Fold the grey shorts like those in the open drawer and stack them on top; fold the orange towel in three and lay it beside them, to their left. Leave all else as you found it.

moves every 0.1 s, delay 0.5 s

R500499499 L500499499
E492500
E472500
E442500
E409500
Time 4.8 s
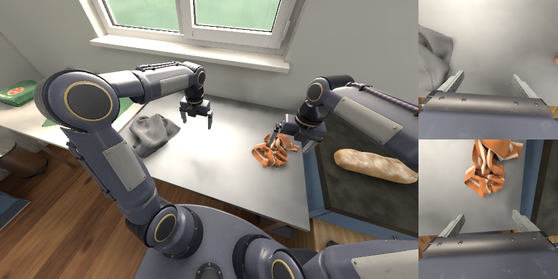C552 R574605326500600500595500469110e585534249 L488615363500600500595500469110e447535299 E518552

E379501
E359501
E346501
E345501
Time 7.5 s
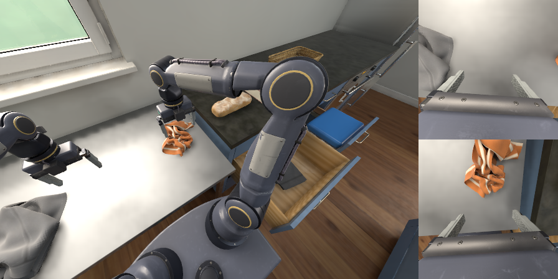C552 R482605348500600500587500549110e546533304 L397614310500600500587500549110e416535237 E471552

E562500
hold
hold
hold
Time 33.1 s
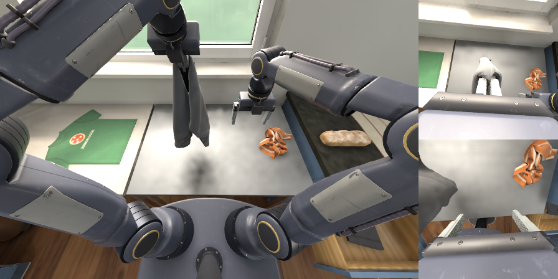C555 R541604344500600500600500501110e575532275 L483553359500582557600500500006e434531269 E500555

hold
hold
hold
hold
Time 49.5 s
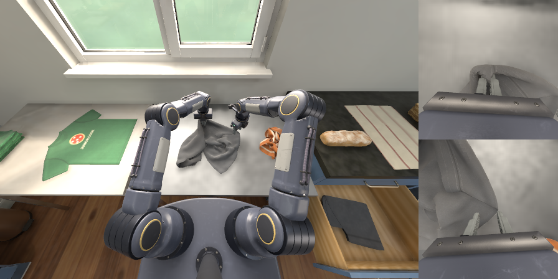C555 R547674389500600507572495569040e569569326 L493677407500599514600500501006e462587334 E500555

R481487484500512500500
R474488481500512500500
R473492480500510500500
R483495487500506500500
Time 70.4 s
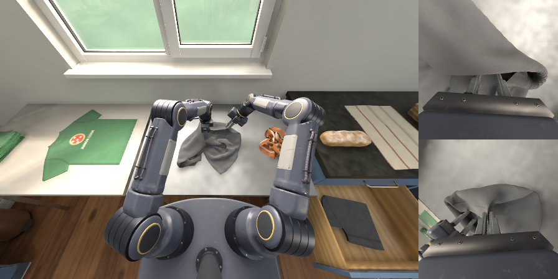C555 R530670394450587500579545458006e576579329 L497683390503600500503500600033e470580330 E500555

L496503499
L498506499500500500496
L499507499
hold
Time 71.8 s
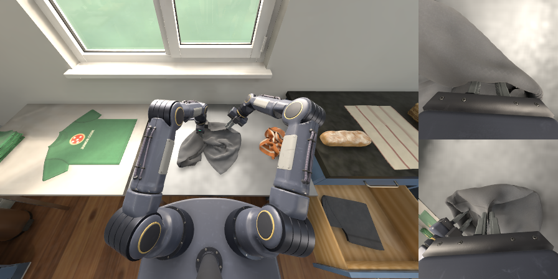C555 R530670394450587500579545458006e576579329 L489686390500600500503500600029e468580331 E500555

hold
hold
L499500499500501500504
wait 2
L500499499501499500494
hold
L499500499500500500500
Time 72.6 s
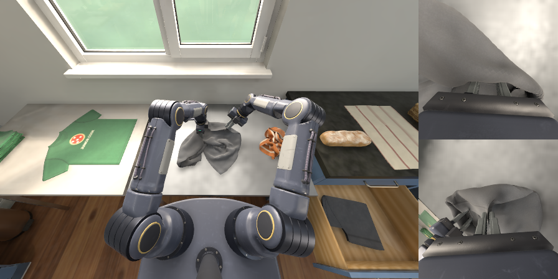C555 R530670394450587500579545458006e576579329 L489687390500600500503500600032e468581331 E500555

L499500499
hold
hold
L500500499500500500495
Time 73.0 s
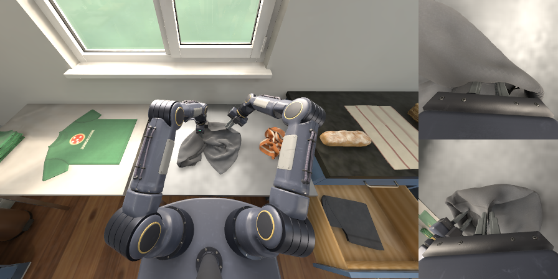C555 R530670394450587500579545458006e576579329 L489686390500600500503500600026e468580331 E500555

hold
hold
L499499499500500500494
hold
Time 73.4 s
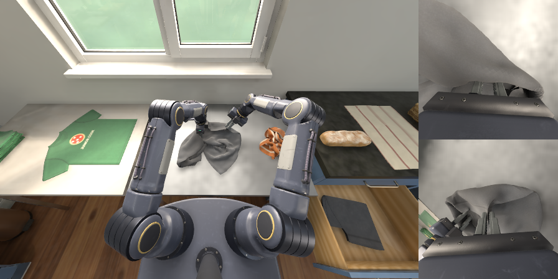C555 R530670394450587500579545458006e576579329 L489686390499600500503500600020e468580331 E500555

L499500499500500500497
hold
L500499499500500500495
hold
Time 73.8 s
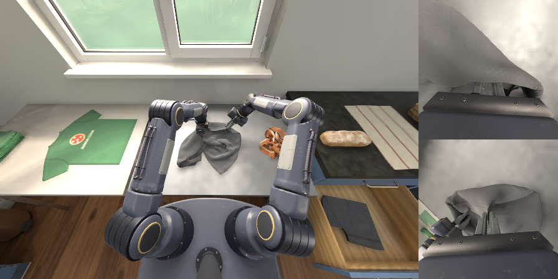C555 R530670394450587500579545458006e576579329 L489687390499600500503500600010e468581331 E500555

hold
L499500499
hold
hold
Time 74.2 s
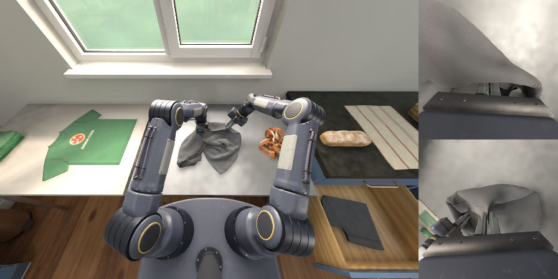C555 R530670394450587500579545458006e576579329 L489687390499600500503500600002e468581331 E500555

R501493497503495496500 L499485499500506499500
R502487496505491491500 L499470499500513499500
R502484496505489488500 L499464499500515500500e489483494
R502487496504489488500 L499469498500515500500
R501488497504490491500 L497473499500516500500
R501488497503491492500 L495475500500518500500
R502489497502492493500 L493478500500518500500
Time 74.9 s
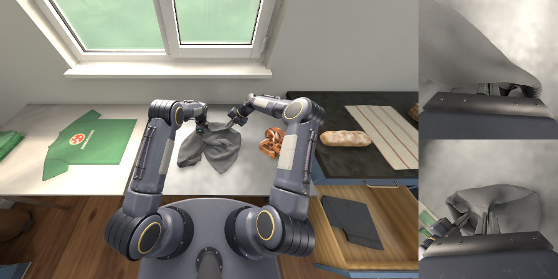C555 R530670394452588500581544460006e576578328 L489685390500600500506500600002e467579330 E500555

R501490497502492494500 L489479500500517500500
R501490497502492494500 L486480501500517500500
R501491497502491494500 L484483501500518500500
R501492498503491494500 L482486501500518500500
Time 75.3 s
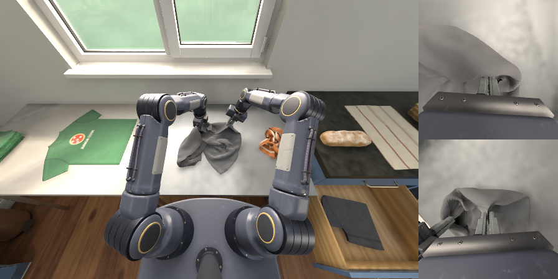C555 R531664393466594500592533477006e570571326 L488671390500600500529500596002e463571327 E500555

R501493499502492495500 L482488501500517500500
R501496498501495497500 L488493500500510501500
hold
R500499499 L500499499
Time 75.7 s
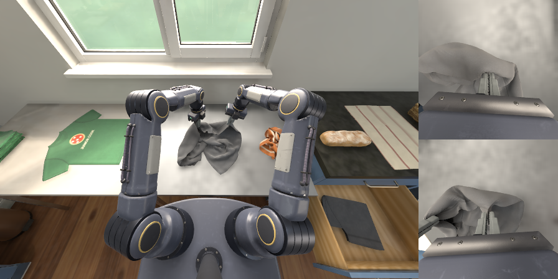C555 R532660392476597499596524489006e567567325 L484662391500600500553500585002e458567325 E500555

hold
hold
hold
hold
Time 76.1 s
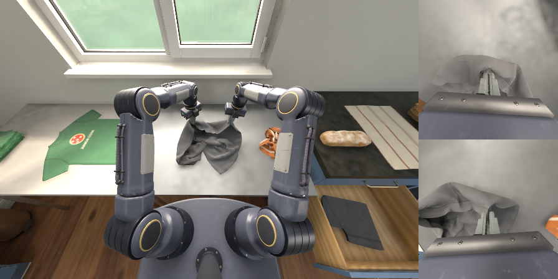C555 R533657392482598500598518500006e565565324 L478658391500600500570500572002e453565324 E500555

hold
hold
hold
hold
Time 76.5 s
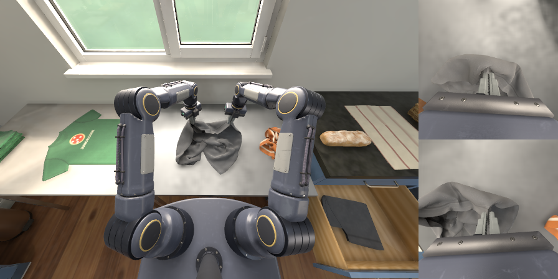C555 R533657392483598500598517500006e565565324 L477658391499600500570501571002e453565324 E500555

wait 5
R499488495501500498500 L493487495501508500500
R497476492502500496500 L485476492502514500500
R495470490503500495500e496482487 L482470490503516500500
R496470491503500495500 L482470491502517501500
R497470492502500495500 L485470492502517501500
R497470492502500495500 L486470492502516501500
R496468493502500495500 L486468493502516501500
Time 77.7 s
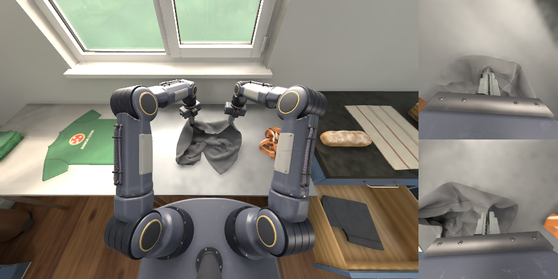C555 R532654390484599501599516500006e564564323 L476654390499600501575500566002e452564323 E500555

R496467493502501495500 L487468493502516501500
R497467495503501495500 L489467494502517501500
R497466496503500496500 L490466495502516501500
R496466497504500497500 L491466497504511501500
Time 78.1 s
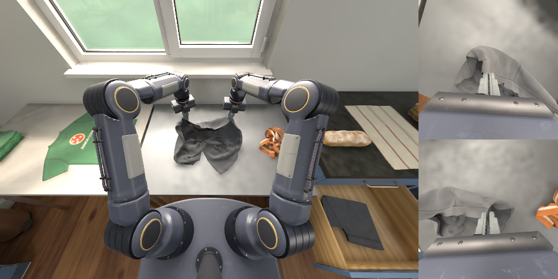C555 R531642387491600504600509501006e563555317 L469642387499600505589498546002e445555316 E500555

R496465497505500499500 L491465498505506501500
R496464497506500500500 L492463498506503501500
R496463498506500500500 L493464498506502501500
R496462499506500500500 L493463499506503501500
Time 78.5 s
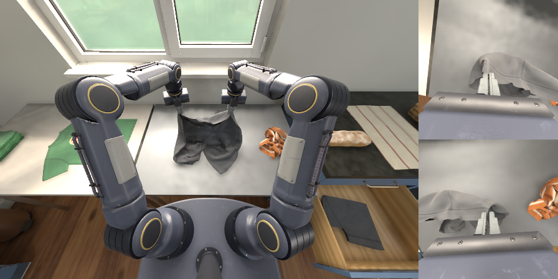C555 R529628385499600508600501500006e560549311 L464628385500600508597498523002e440549309 E500555

R496462499506500500500 L493461499506503501500
R496463499506500500500 L494461498506503501500
R496461499506500500500 L494461499506503501500
R497459499506500500500 L494459499506503500500
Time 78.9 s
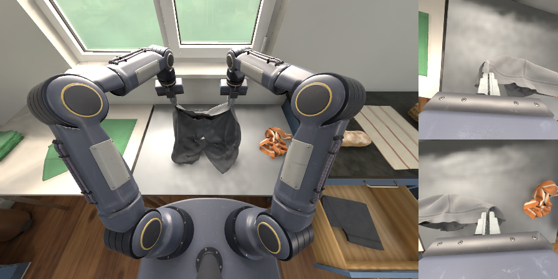C555 R527613384500599516600500500006e559544305 L460613384499599516599498514002e437544302 E500555

R496459498506500500500 L495459499506503500500
R496458499506500500500 L495458499506503501500
R496458499506500500500 L496458499506503501500
R497458500506500499500 L497458499506503501500
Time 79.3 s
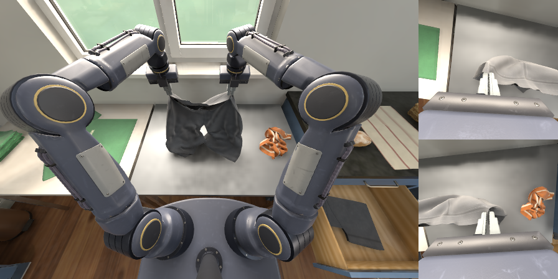C555 R526597384500597524600500500006e559540299 L457597384499597524600499510002e435540295 E500555

R497457500506500499500 L498457500506503501500
R496455500506500500500 L498455500506503501500
R497459500505500500500 L499459500505502501500
R498474499504500500500 L500474499504501501500
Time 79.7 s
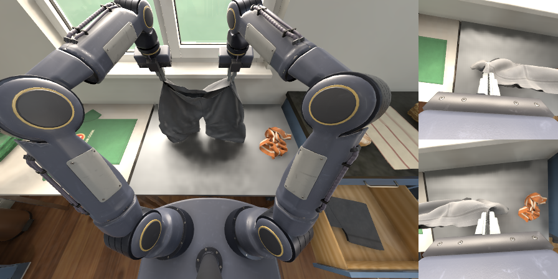C555 R524580385500595533600500500006e558538296 L454579384499595533600499505002e434538291 E500555

L500490499
hold
R501499499500500500495 L501499499
hold
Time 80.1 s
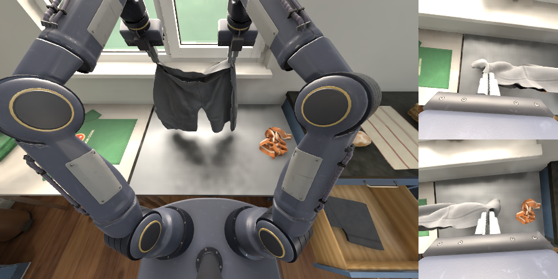C555 R522561385500591540600500500006e554537295 L453561385500591540600500501002e436537290 E500555

hold
R500500498
hold
hold
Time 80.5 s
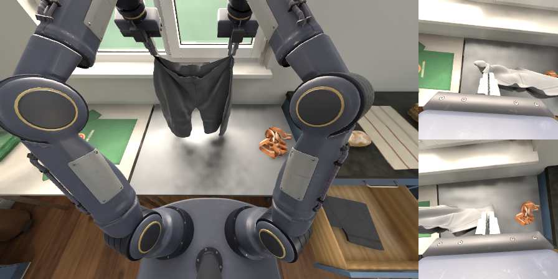C555 R522557385500590543600500500005e552538296 L453557385499590543600500501002e437537290 E500555

hold
hold
hold
hold
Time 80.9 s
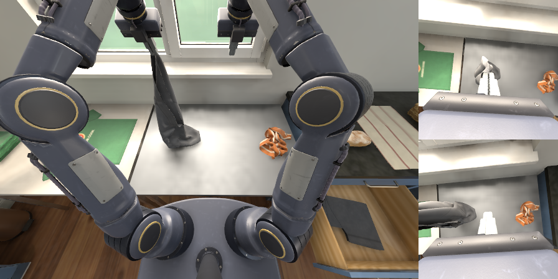C555 R522557385500591542600500500000e552538296 L453557385499591542600500501002e437537290 E500555

hold
hold
hold
hold
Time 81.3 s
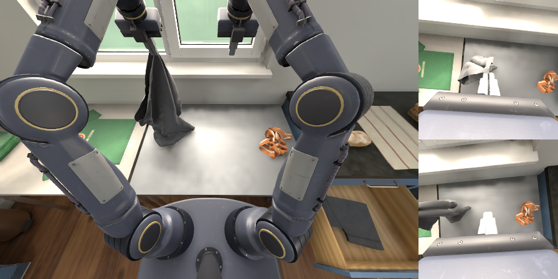C555 R522557385500591543600500500000e552538296 L453557385499590543600500501002e437537290 E500555

hold
hold
hold
hold
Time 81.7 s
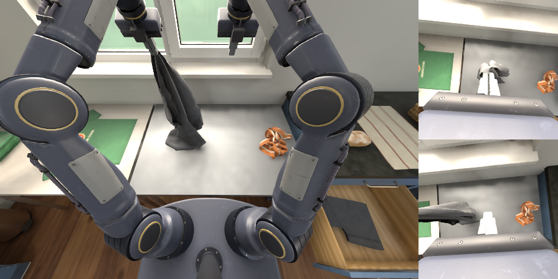C555 R522557385500591542600500500000e552538296 L453557385499590543600500501002e437537290 E500555

hold
hold
hold
hold
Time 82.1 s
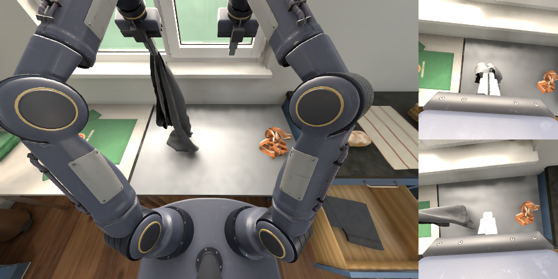C555 R522557385500591542600500500000e552538296 L453557385499590543600500501002e437537290 E500555

hold
hold
hold
hold
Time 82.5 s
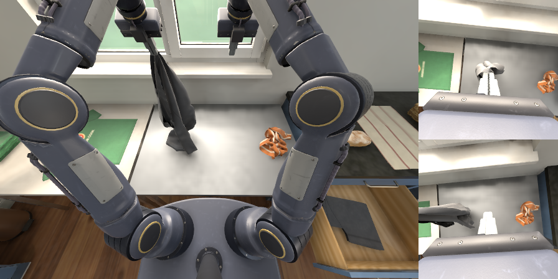C555 R522557385500591542600500500000e552538296 L453557385499590543600500501002e437537290 E500555

hold
hold
hold
hold
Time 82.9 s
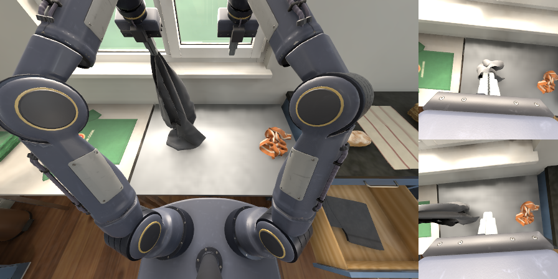C555 R522557385500591542600500500000e552538296 L453557385499590543600500501002e437537290 E500555

hold
hold
hold
hold
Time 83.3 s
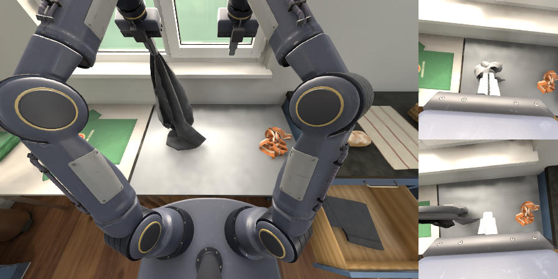C555 R522557385500591542600500500000e552538296 L453557385499590543600500501002e437537290 E500555

hold
hold
hold
hold
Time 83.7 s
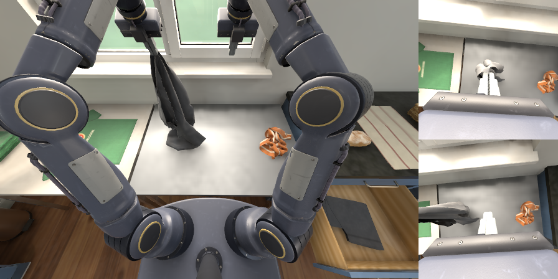C555 R522557385500591542600500500000e552538296 L453557385499590543600500501002e437537290 E500555

hold
hold
hold
hold
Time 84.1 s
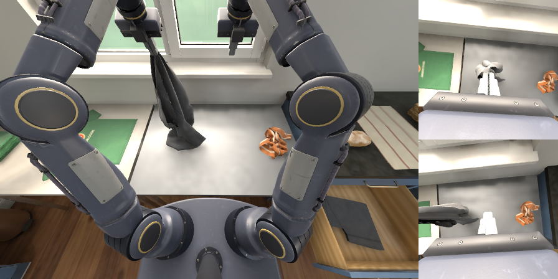C555 R522557385500591542600500500000e552538296 L453557385499590543600500501002e437537290 E500555

hold
hold
hold
hold
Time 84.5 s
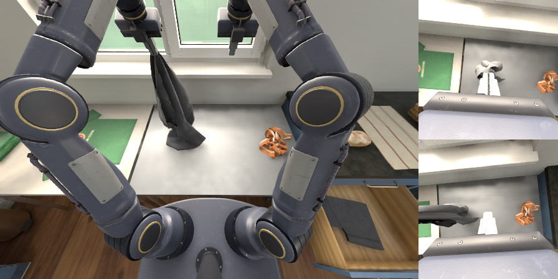C555 R522557385500591542600500500000e552538296 L453557385499590543600500501002e437537290 E500555

hold
hold
hold
hold
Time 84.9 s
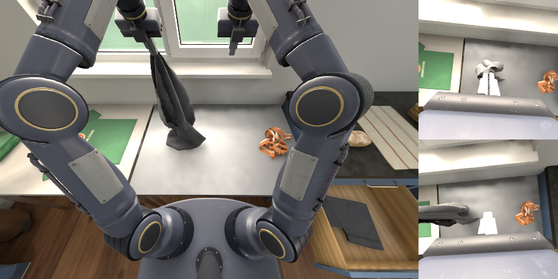C555 R522557385500591542600500500000e552538296 L453557385499590543600500501002e437537290 E500555

hold
hold
hold
hold
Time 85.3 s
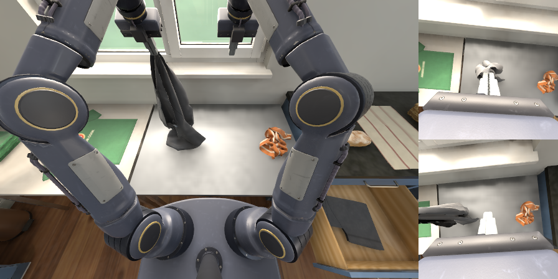C555 R522557385500591542600500500000e552538296 L453557385499590543600500501002e437537290 E500555

hold
hold
hold
hold
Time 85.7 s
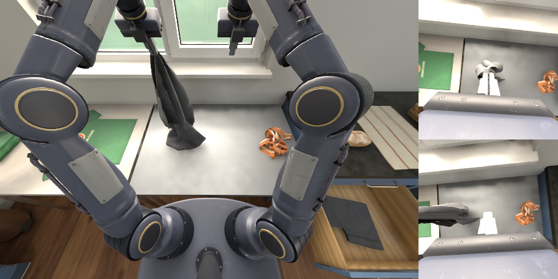C555 R522557385500591542600500500000e552538296 L453557385499590543600500501002e437537290 E500555

hold
hold
hold
hold
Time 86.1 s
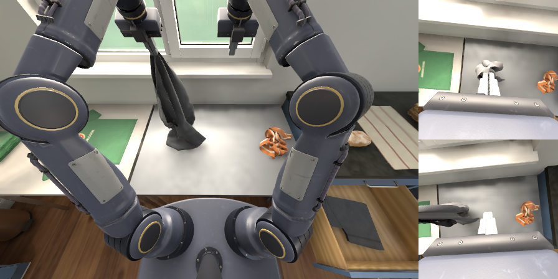C555 R522557385500591542600500500000e552538296 L453557385499590543600500501002e437537290 E500555

hold
hold
hold
hold
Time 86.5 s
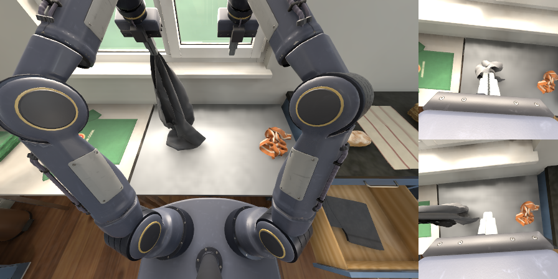C555 R522557385500591542600500500000e552538296 L453557385499590543600500501002e437537290 E500555

hold
hold
hold
hold
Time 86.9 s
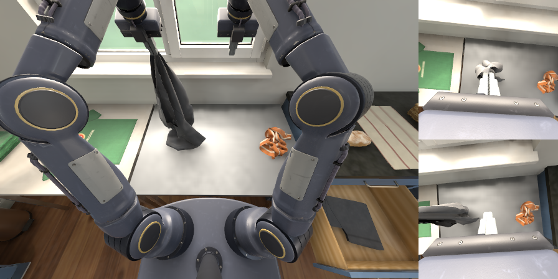C555 R522557385500591542600500500000e552538296 L453557385499590543600500501002e437537290 E500555

R500501497500500500512
R498510488502499500500
R496519477505498500524
R494524469506498501500
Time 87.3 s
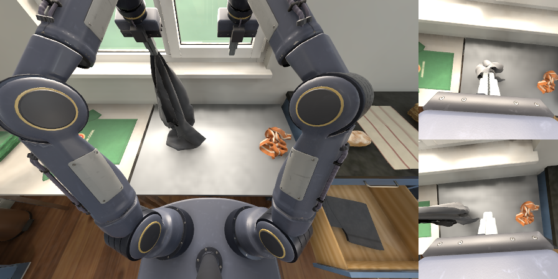C555 R522557385500591542600500500000e552538296 L453557385499590543600500501002e437537290 E500555

R492528467506498501516
R488530469506497501500
R486530471507497500512
R485529473507497500500 L500499499
R483529474506497501512
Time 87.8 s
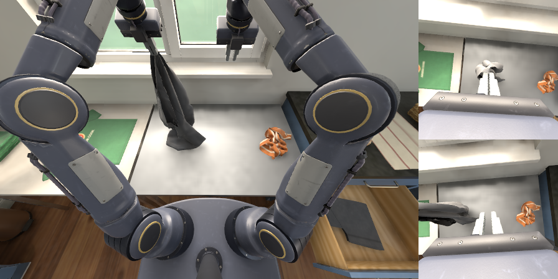C555 R521561381500589545600500502021e557534289 L453557385499591542600500501002e437537290 E500555

R482528477506497501500
R481527480506497500512
R479528483506497500500
R478527487507497501512
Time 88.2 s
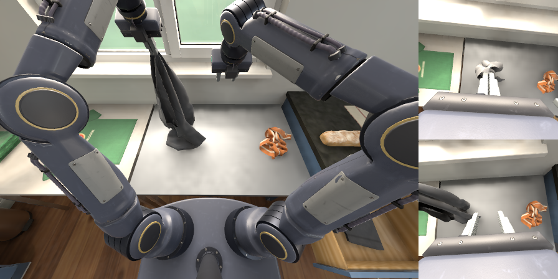C555 R516574368497584554600500505049e566530275 L453557385499591543600500501002e437537291 E500555

R478527491507497501500
R478526494506497501500
R476526496506498501500
R475526498507498501500
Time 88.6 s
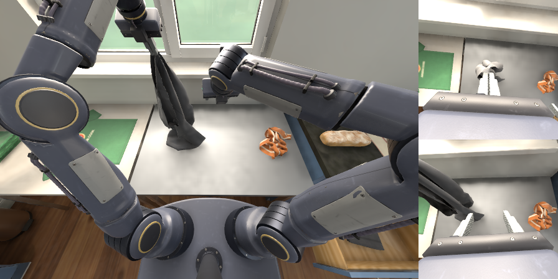C555 R509586359494579562600500509073e569530269 L453557385499591543600500501002e437537291 E500555

R472526500507498501500
R469525501507498501500
R465525501507498501500e460506518
R463524502507498502500
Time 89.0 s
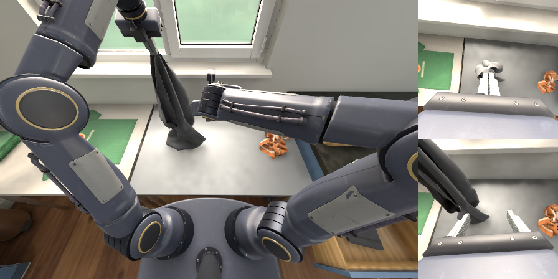C555 R500597355491573568599500513085e564529271 L453557385499590543600500501002e437537291 E500555

R460525503507498502500
R459524503507498501500
R458523505507498501500
R457522507507498502500
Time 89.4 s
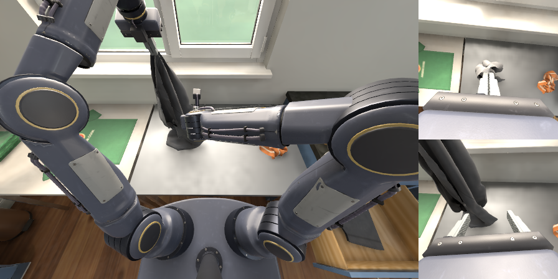C555 R487610355488565575599500516085e551530277 L453557385499590543600500501002e437537291 E500555

R467516505506498502500
R486507501
L502498498500501500500
R502498499
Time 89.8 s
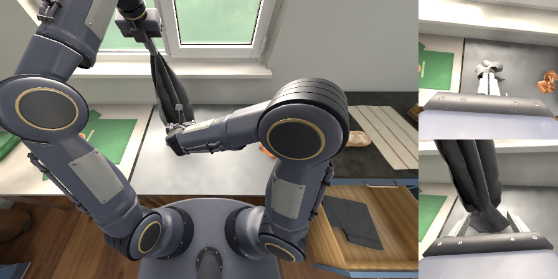C555 R470621357484557581598500519085e531535283 L453557385499590543600500501002e437537291 E500555

hold
hold
hold
R502498499
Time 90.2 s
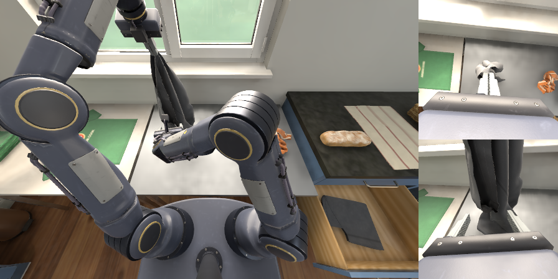C555 R456628359482550585598500521085e517542287 L453557385499590543600500501002e438537291 E500555

hold
hold
hold
hold
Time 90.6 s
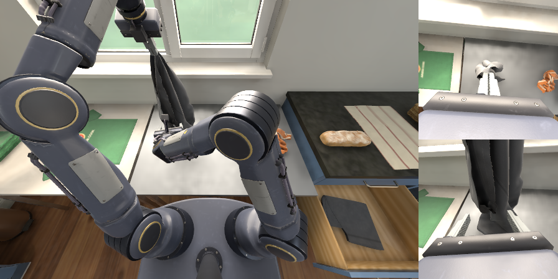C555 R456628359481550585598500521085e517542287 L453557385500591542600500500002e437537291 E500555

hold
hold
hold
hold
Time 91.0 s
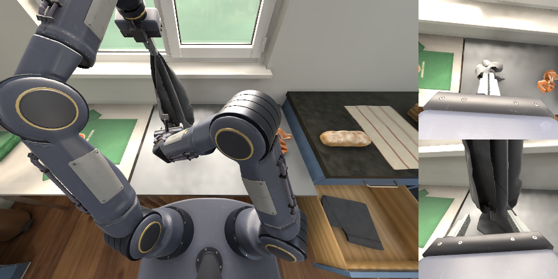C555 R457627359481550585598500521085e517542287 L453557385500591542600500500002e437537291 E500555

hold
hold
hold
R499504509501499500503
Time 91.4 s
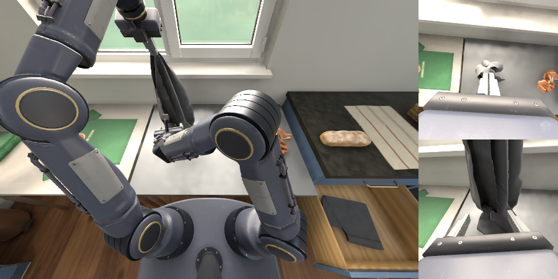C555 R457628359481550585598500521085e518542287 L453557385500591542600500500002e437537291 E500555

R496508519503498501500
R496510524504497501500
R496510523504496501505
R496509523503496501500
R495510523503496501500
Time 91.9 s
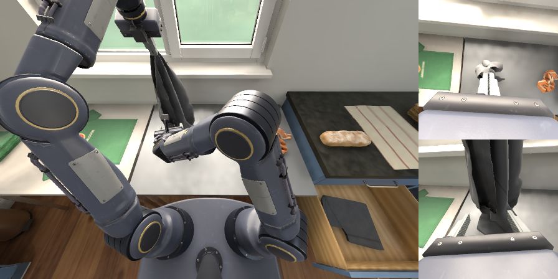C555 R457628359481550585598500521085e518542287 L453557385500591542600500500002e437537291 E500555

R496510523504496501500
R496509521504497501500
R498505513502498501500
R500500503500499501503
